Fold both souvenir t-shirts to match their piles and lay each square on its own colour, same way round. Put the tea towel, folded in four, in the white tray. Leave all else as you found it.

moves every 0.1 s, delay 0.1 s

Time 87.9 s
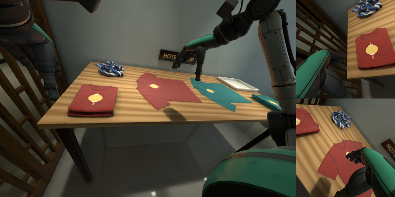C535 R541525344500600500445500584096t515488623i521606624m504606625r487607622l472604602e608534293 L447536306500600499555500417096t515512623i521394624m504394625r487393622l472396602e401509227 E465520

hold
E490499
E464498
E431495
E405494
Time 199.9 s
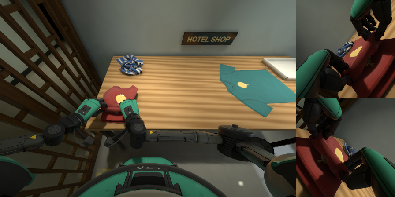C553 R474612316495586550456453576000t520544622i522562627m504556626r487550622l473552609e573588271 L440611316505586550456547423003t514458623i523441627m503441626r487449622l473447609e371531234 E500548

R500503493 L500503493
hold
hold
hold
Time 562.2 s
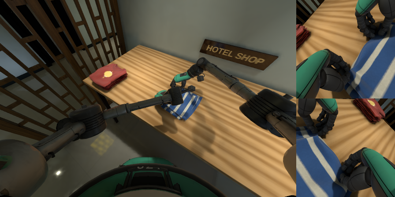C553 R551626366503600491403505524001t516545620i521560624m504562624r487561622l473563609e587561289 L525626338511599499540495408000t518452619i521439625m504441624r488442622l472440609e449577287 E500548

R504504499l500499500 Lt500486494i499515495m500506498
Rt502512494i499490496m500496499r500498500l500498500 Lt500486493i499516494r500502500l500502500
Rt502511495i499489496r500498500l500498500 Lt501485493m501506498
R500500501500500500500i499488496m500497500r500498500l500498500 L500500501500500500500i499517494m501507498r500502500
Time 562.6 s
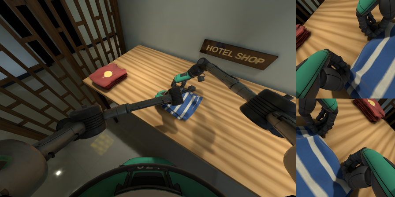C553 R551626366502600490403505524000t516552618i521559624m504557623r487559622l473561609e588561288 L525626337511599499540495408000t518452619i520439625m504441624r488444622l472442609e449577287 E500548

Rt503512494i499488496m500497499r500498500l500498500 Ll500501500
Ri499487496m500497499r500498500l500498500 Lm500507497
Rt503513494m500496499r500498500l500498500 Lt501484492i500518493r500501500l500502500
Ri499487495 Lm500507497
Rt502512494i498487495r500498500l500499500 Lt501485493i500518494
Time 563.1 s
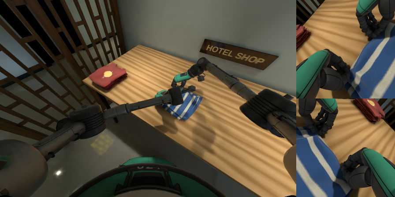C553 R551626366502600491403505524000t516553619i522558625m504556623r487556622l472558609e587561288 L525626337511599499540495408000t518452620i520439626m504442625r488446622l472444609e449577287 E500548

Rt499481506i499501501m500504502r500504500l500504500 Lm500506497
R500496499t500480506i499502501m500506503r500505500l500505500 L500496500t500490496i500515495m500505498r500499500l500499500
R501490500t500483505r500503500l500503500 L500491500t498502500i500508497m500501499r500497500l500496500
R501484500t500486502i500506501m500507501r500506500l500506500 L501486500t497516504i501498499m500494500r500492500l500494500
R501482498501501501500t500496500i500501500m500500499r500501500l500501500 L503484500501500501500t497514504i500502499m500498500r500495500
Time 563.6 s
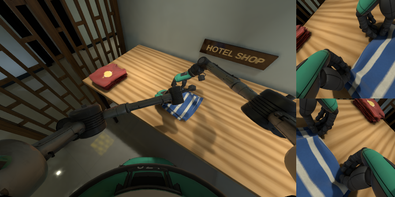C553 R551623366502600490403505524010t515535624i521560625m504561626r487560622l472562609e589560288 L525623337510599499540495408000t517454621i521440625m504442624r488444622l472442609e449576287 E500548

R502485495501502502500t500494500i500505500m500504499r500505500l500505500 L507485500501500502500t498518503i500494500m500493501r500492500l500493500
R504489493501502502500t500500499i500500499m500499500r500501500l500501500 L509489501502500503500t500506501i500498501m500498501r500497500l500496500
R506494493501502503500t500494500i500506500m500506500r500506500l500506500 L510494502502500503500t500508500i500493500m500493500r500493500l500492500e512492504
R505498494502502503500t500499500i500501500m500501500r500502500l500501500 L509498502502500502500t500501500i500498500m500499500r500498500l500497500e511491505
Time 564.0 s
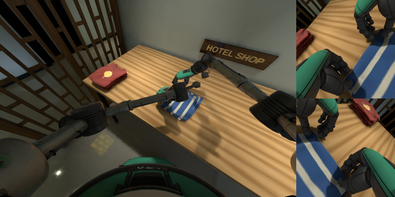C553 R552617364500600492404502526019t515530624i521564625m504564625r487564622l472567609e595560284 L528618338508600502540498408019t515471624i521437625m504436625r488436622l472435609e453573289 E500548

R503502496t500493500i500507500m500507500r500506500l500506500 L506501501502500501500t500506500i500493500m500494500r500494500l500493500e507493504
R501504498t500490500i500510500m500510500r500510500l500510500 L502504500t500510500i500490500m500490500r500490500l500490500e502495504
R499507499 L500507500i500490500e500496503
R499509500 L499509500e500497502
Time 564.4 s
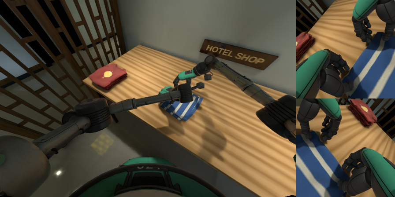C553 R553618363498600494404499528037t515521624i521573625m504573625r487573622l472576610e596561282 L530619338506600504540501408036t515479624i521428625m504427625r488427622l472425610e455571291 E500548

R500510500 L500510500e500497502
R500510500 L500510500e500497502
R500508500 L500508499e501497503
R500506500 L500506500e501496503
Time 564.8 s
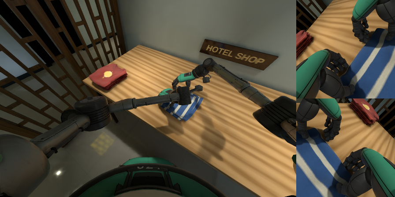C553 R553623363498600494404500528043t515518624i521576625m504576625r487577622l472579609e595562282 L530624338506600504540501408044t515483624i521424625m504424625r488424622l472422609e454570291 E500548

R500504499
R500501500
R500500500
hold
hold
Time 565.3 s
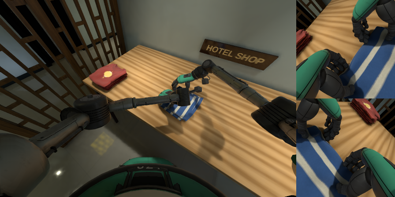C553 R553624363498600494404500528044t515518624i521576625m504576625r487577622l472579609e595563282 L530625338506600504540501408044t515483624i521424625m504424625r488424622l472422609e454569292 E500548

R500501500 L500501500
R500503500 L500502500
R500504499 L500503499
R500504499 L500503499
R500505499 L500503500
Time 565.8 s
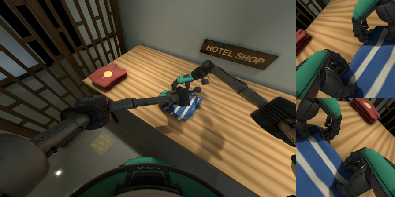C553 R553625363498600494404500528044t515517624i521576625m504576625r487577622l472579609e594563283 L530626338506600504540501408044t515483624i521424625m504424625r488424622l472422609e455570292 E500548

hold
R500505499 L500503500
Lt501501500
L500503501
Rt500502501i500498500m500498500r500498500l500499500 Lt501499500i500501500m500501500r500502500l500501500
Rt501507500i500496500r500494500l500494500 L500504500t501494500i500503500r500505500l500505500
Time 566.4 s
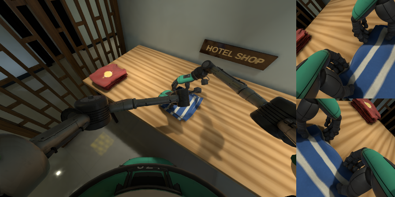C553 R553625363498600494404500528044t515517624i521576625m504576625r487577622l472579609e594563283 L530626339506600503540501408044t515482624i521424625m504424625r488424622l472422609e455570292 E500548

Rt501516498i500492499m500496499 Lt502483497i500508499m501504499
R501506499t502527493i500487497m500493498r500495500l500495500 L500503500t503473493i500514497m501507498
R501505500t503531491i499485496m500491498r500496500l500496500 L500503500500499501500t503470491i500515497m500509498r500503500l500503500
R501504500t502522492i499488497m500491498r500495500l500495500 Li500513497m500508498r500504500l500504500
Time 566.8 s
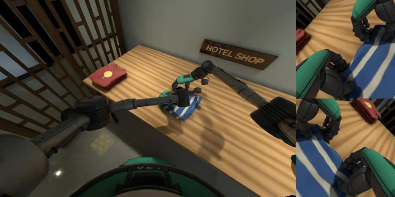C553 R553626363498600494404500528018t516535621i521565624m504571624r487571622l472572610e594563283 L530626338506600503540501408017t517463620i521433624m504429624r488428622l472427609e455570292 E500548

Rt501507498i500494499r500494500l501494500 L500502499t500491497m500507499r500506500l500506500
R503503499t500500501i500496500m500495500r500494500l501494500 L500502498t500498501i499507499m500505500r500506500l500506500
R503504499t499496503i500498501m500497501 L501503497t499502503i499505500m500503501r500505500l501505500
R503504499t499495503r500496500l500497500 Lt499503503m500503501r500505500l501504500
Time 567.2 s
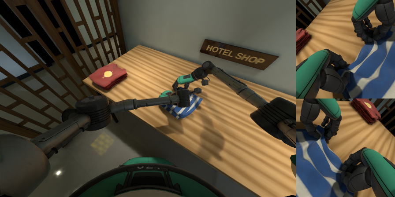C553 R554626363497600494404499528003t517545619i521560623m504565623r487564622l473565610e594563282 L531627338506600504541501409002t518453618i521437624m504435623r488435622l472433609e456570291 E500548

R503505499l500497500 L501504498t499504502m500503500r500505500l500504500
R504506499i500498500m500497500r500497500l500497500 Lt499504502i500504499m500503500l500504500
L501504497r500503499
Rt500505499i500495499m500496500r500498500 Lt499496499i500507499m500503500
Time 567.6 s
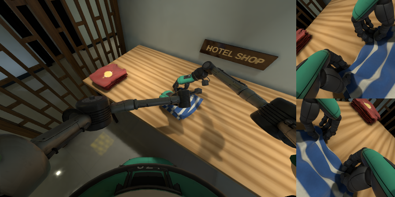C553 R554626363497600494404499528004t516542621i521559624m504563624r487560622l473562610e595564282 L531626338506600504541502409005t517458621i521438624m504438624r488440622l472438609e456570291 E500548

R505506499t501510497i500493498m500495500l500499500 L501504497t500491497i499509498m500504499
Rt502517492i500489496m500493498r500498500 Lt501484493i499514496m500507498r500501500l500501500
R505506499t502518492i499488496m500492498r500498500l500498500 L501505497t501483492i499515495m500508498r500502500l500502500
R505506499499501499500i499487495r500498500l500498500 Lt501483492
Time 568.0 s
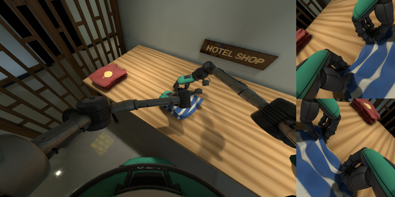C553 R554626363497600494404499527000t517544620i521559624m504560623r487558622l473560610e595564282 L531626338506600504541502409001t518455620i521439625m504439624r488441621l473440609e456570291 E500548

Rt502517492m500494499 L500504497i499515494m501508497r500502500l500502500
Rt502518491i499485495m501493498r500498500l500498500 Li499516494m501508497r500502500
Lt501483492i499517494r500503500l500502500
Rr500498500l500498500
Rt502519491m500493498 Lm500508497
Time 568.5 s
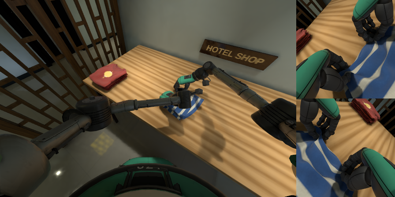C553 R554626363497600494404499528000t516545621i520559625m504558624r487555622l472557610e595564282 L531626337506600504541502409000t518453620i522439625m504440625r488444622l472443609e456570291 E500548

R505505500i500484494 Lt500483491m500509497
Rm500493498r500499500l500499500 Li498518494l500501500
R504506500t502519490i499483494m500492498 Lr500501500
Rr500498500l500499500 Lt500482491
Rt501520490 Li499518493m501509496r500502500l500501500
Rl500499500 Li499519493
Ri499482494m501493498
Ri499482493l500499500
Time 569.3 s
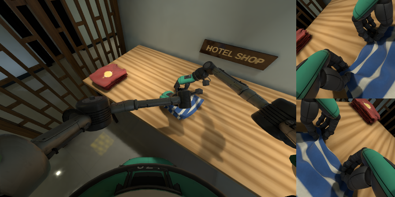C553 R554626363497600494404498528000t517544622i521558626m504556624r487553622l472555610e595564282 L531626337506600504540502409000t518454621i520439626m503441625r488446622l472445609e456570291 E500548

Rt502521489r500499499 Lt501481490
R504504500t502522489i499482493m500493497l500499500 L500502499
R503501499r500499500 L500500500
R503496499 L501494500
R501489498m501493497 L502487501l500501500
R501484498t501522489r500499500l500499500 L502483500m501508497r500501500e500490507
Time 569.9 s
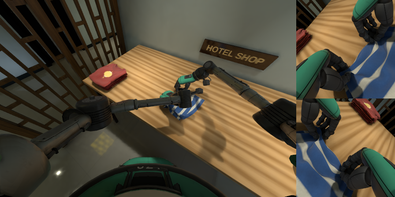C553 R555624362497600493404499528000t518545622i523558626m504554623r487552622l472554610e597563281 L531624337506600503541501409000t517454621i520439626m504443624r488447622l472445609e456569291 E500548

R501482497 L502482499500501500500e500485510
R504482496501501501500i497481492 L503482498501501501500e501486508
R505482495501501502500t501522489 L504482496501501501500t501480490i500519493e503490504
R507484493501501502500 L506484494501501502500
